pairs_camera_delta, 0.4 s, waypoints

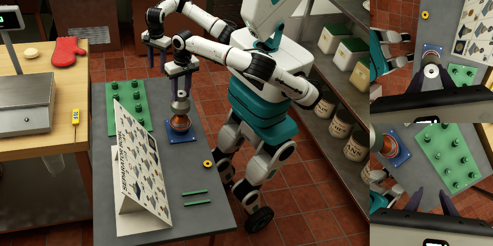R -129 -258 1521, -3 71 70, -85 -39 35, 54. L -16 -112 1344, -4 71 70, -86 34 -39, 45. Base. Camera 1953, 4 -71 -70

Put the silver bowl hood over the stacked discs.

R: position x=+0 y=+0 z=+0 | L: position x=+0 y=+24 z=+22 grip=-10 | base forward=+0 left=+0 turn_left=+0.0
